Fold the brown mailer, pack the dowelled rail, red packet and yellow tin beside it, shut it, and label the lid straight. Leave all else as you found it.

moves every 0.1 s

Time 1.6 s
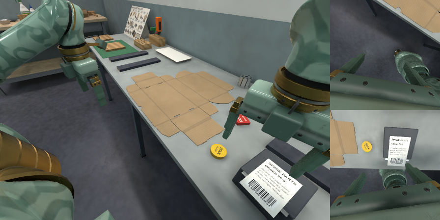C540 R546559290500600500573500432110e593509235 L443567345500600500574500433110e388541310 E543541

hold
R500498499 L500498499
R499493499e497490497 L499494499e499493499
R499487499e494481494 L499488499e498485498
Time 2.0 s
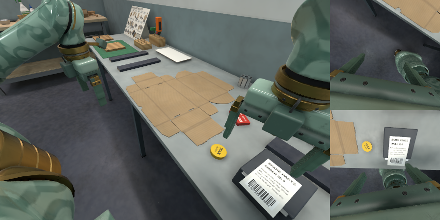C540 R546558290500600500573500432110e593509235 L443566346499600500574500433110e388541310 E543541

R499481498e492476493 L499481498e497480498
R499478498501500499500e492476493 L499477498501500499500e499480500
R500477499e492476493 L500477500e499480500
R499481500e493479494 L500481499e499482501
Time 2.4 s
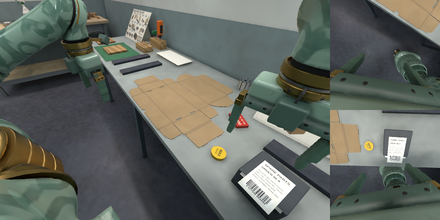C540 R549556293501600501573500431110e592505235 L445564348500600501574500433110e390540313 E543541

R499482500e493480495 L500482499e499482501
R500481500e493478495 L500480500e499480501
R500478499e492476494 L499478499e499477501
R500478499e493476494 L500478499e499477500
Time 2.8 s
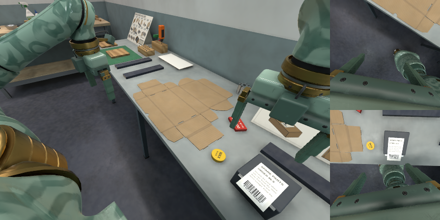C540 R552557296501600501573500432110e592505236 L448565352500600501574500433110e393541317 E543541

R500477499e492476494 L500477499e500477501
R500480500e493479495 L500479500e500480501
R500483500e494482496 L500483500e500483500
R500484500e495483497 L500484500e500484500
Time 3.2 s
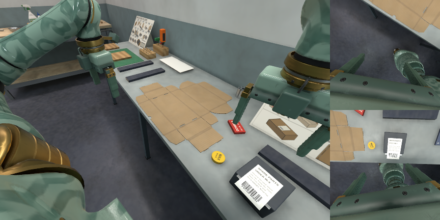C540 R554557299501600501573500432110e592504237 L451565354500600501574500433110e395540319 E543541

R500483499e495481497 L500483499e499482500
R500478499e493477496 L500478499e500478500
R500478500e493477496 L500478499e500477500
R500478500e493478496 L500478500e500477500
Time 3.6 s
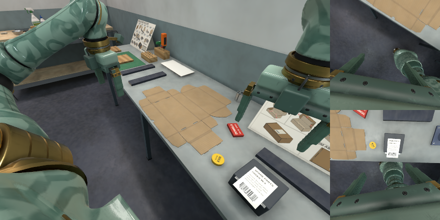C540 R557558302501600501573500432110e592504238 L454566357500600501574500433110e398541323 E543541

R500481500e494480497 L500479500e500478500
R500481499e494480497 L500480500e500479500
R500481499e494481497 L500481500500500500500e500480500
R500483500e495483498 L500483499e500482500
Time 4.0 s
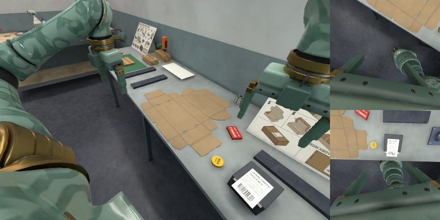C540 R559557304501600501573500432110e591503239 L456565360500600501574500433110e400539325 E543541

R500485500e496484499 L500485499e500483500
R500483500500500501500e495482498 L500482500e500481500
R500482500e495481498 L500482500e500480500
R500485500e495483499 L500484500500500501500e500481500
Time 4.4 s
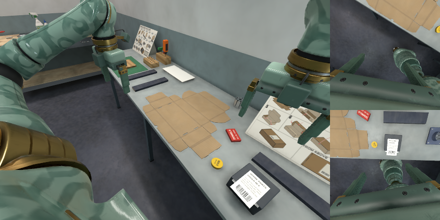C540 R561558306500600501573500432110e591504240 L458566362500600500574500433110e402539326 E543541

R501490500e497486500 L500488500e499483499
R501495500e498491500 Le499490499
R500498500500500500500e500497500
hold
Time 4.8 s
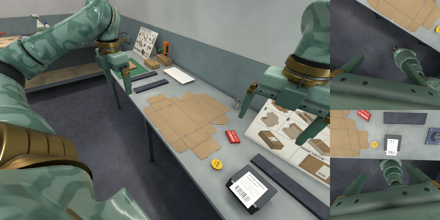C540 R562561308500600500573500432110e591504241 L459568363499600500574501433110e402539327 E543541

hold
hold
hold
E488504
E463513
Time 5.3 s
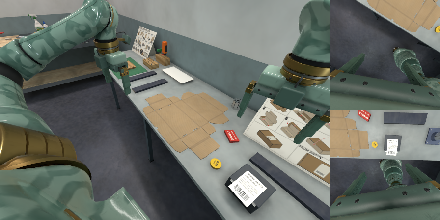C541 R560560309500600501574500433110e591504243 L456568362499600500575501434110e400538325 E541541

E429524
E398535
E380541
E379541
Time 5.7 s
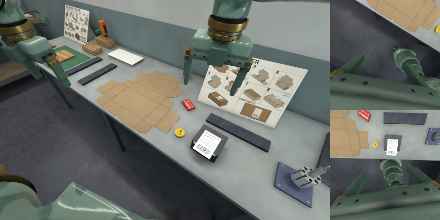C549 R524558328500600501595500468110e578501280 L407565335499600500595501470110e371536279 E518549

E397535
E429524
hold
hold
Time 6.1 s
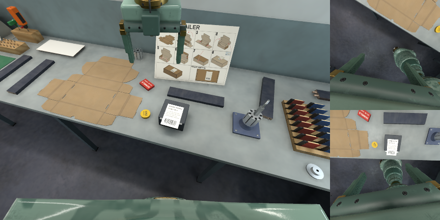C555 R494556332500600501600500498110e561499302 L380564304499600500600501499110e363534239 E501555

hold
hold
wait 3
B500502500
B501505499
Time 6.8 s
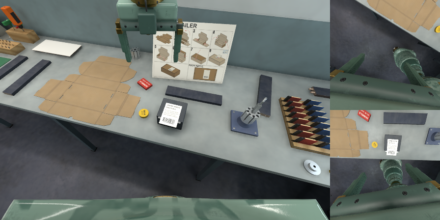C555 R493556332500600501600500499110e560499303 L380563303499600500600501500110e362534238 E500555

B502510497
B504516496
B505522495
B506526494
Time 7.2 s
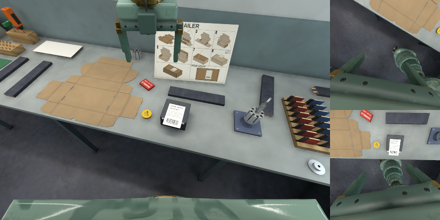C555 R493556332500600501600500499110e560499303 L380563303499600500600501500110e362534238 E500555

L499500500 B506531492
B507535491
B509539490
B510544489
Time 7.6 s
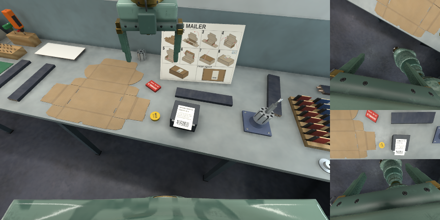C555 R493556332500600501600500499110e560499303 L380563303499600500600501500110e362534238 E500555

B510548488
B511551488
R500499499 B512553487
B512555486
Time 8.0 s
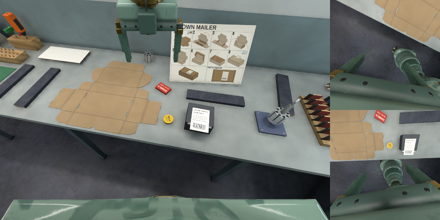C555 R493556332500600501600500499110e560499303 L380563303499600500600501500110e363534238 E500555

B513557486
B513559486
B513561485
B514562485
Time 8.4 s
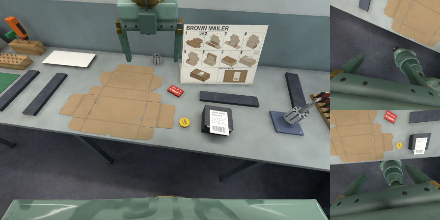C555 R493556332500600501600500499110e560499303 L380563303499600500600501500110e362534238 E500555

B514561485
B514560485
B513560485
B513559486
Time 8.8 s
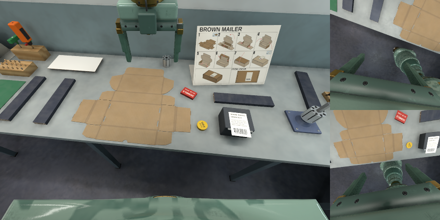C555 R493556332500600501600500499110e560499303 L380563303499600500600501500110e362534238 E500555

B513557486
B512555487
B511553487
B511550488
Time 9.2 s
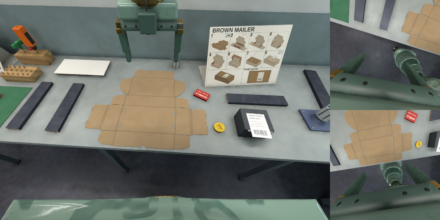C555 R493556332500600501600500499110e560499303 L380564303499600500600501500110e363534238 E500555

B511546489
B510542489
B508539490
B507534492
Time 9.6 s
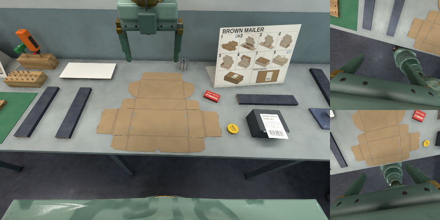C555 R493556332500600500600500499110e560499302 L380564303499600500600501500110e363534238 E500555

B506530493
B505525494
B504520495
B504514496
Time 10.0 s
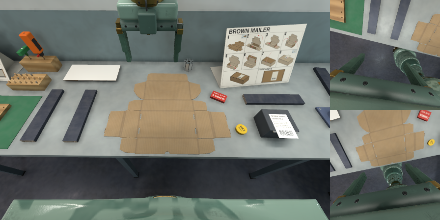C555 R494556332500600501600500499110e560499303 L380564303499600500600501500110e363534238 E500555

B502509498
B501504499
hold
hold
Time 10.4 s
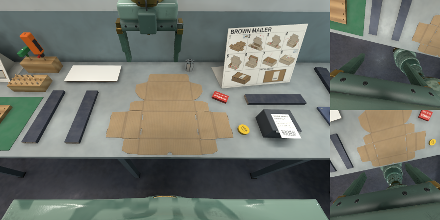C555 R493556332500600501600500499110e560499303 L380563303499600500600501500110e363534238 E500555

hold
hold
hold
hold
hold
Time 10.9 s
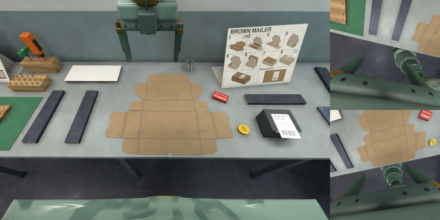C555 R493556332500600501600500499110e560499303 L380563303499600500600501500110e362534238 E500555

R500500499
R497501498499502502500
R493502496497503505500e504503501
R490503493495505508500e505504502
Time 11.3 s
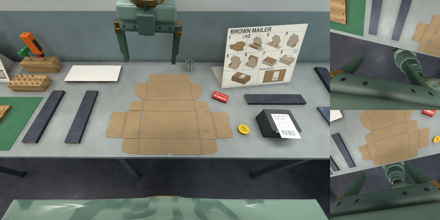C555 R491556331495600498600505496110e560500303 L380563303499600500600501500110e363534238 E500555

R487504491493508511500e508506503
R483504489491511514500e511509504
R479502487489513516500e511511505
R475499485486516518500e513513505
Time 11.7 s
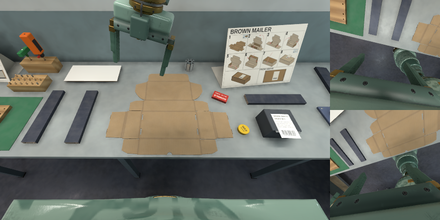C555 R484558326474596487595523478110e564503305 L380563303499600500600501500110e362534238 E500555

R472495484482520521500e516514505
R471490484478523522500e517516505
R470483486474526523500e519519505
R471477490469530524500e522521504
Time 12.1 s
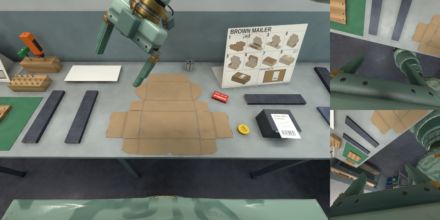C555 R471553320439575474570535438110e570510307 L380564303499600500600501500110e362534238 E500555

R473469497464533524500e522521503
R478465506458534523500e522523503
R485461516453536523500e524524501
R494463526448537523500e525527500
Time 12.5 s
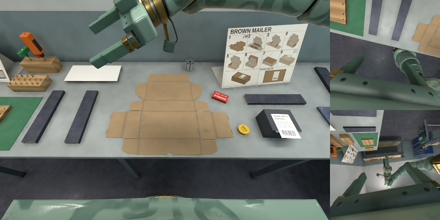C555 R463538324408534480521499402110e579518308 L380563303499600500600501500110e363534238 E500555

R503467537444537522500
R514476548440537522500
R524488555437537521500
R534502558436536521500
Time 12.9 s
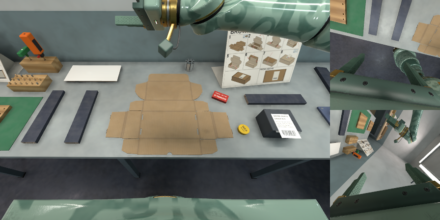C555 R470530344402502519486423438110e589528306 L380563303499600500600501500110e362534238 E500555

R543518557435536521500
R550535552436536521500
R556549542437536520500
R559561530439536518500
